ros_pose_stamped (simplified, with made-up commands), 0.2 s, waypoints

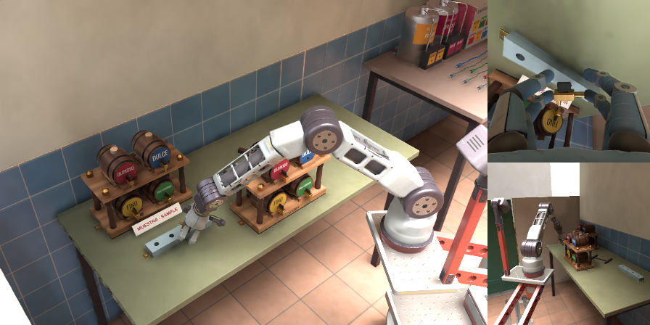R 1031 -51 85, 33 -27 -90, 28 94 -17, 41, tips 19 -28 146, 18 29 147, -18 31 147, -18 -32 147. Base. Camera 925 1134 1329, -5 -78 -63, -100 6 0
pose: {position: {x: 1.0306, y: -0.0511, z: 0.0846}, orientation: {x: 0.122, y: 0.968, z: -0.114, w: 0.187}}
gripper: {position: 0.0409}
thumb: {thumb_x: 0.0186, thumb_y: -0.0284, thumb_z: 0.1463}
index: {index_x: 0.0184, index_y: 0.0285, index_z: 0.1467}
middle: {middle_x: -0.0184, middle_y: 0.0314, middle_z: 0.1466}
ring: {ring_x: -0.0184, ring_y: -0.0316, ring_z: 0.1468}
base: {forward: 0.0000, left: 0.0000, turn_left: 0.000}

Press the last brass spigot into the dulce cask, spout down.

pose: {position: {x: 1.0287, y: -0.0565, z: 0.0888}, orientation: {x: 0.036, y: 0.970, z: -0.143, w: 0.194}}
gripper: {position: 0.0412}
thumb: {thumb_x: 0.0186, thumb_y: -0.0286, thumb_z: 0.1464}
index: {index_x: 0.0184, index_y: 0.0292, index_z: 0.1467}
middle: {middle_x: -0.0184, middle_y: 0.0104, middle_z: 0.1416}
ring: {ring_x: -0.0184, ring_y: -0.0086, ring_z: 0.1408}
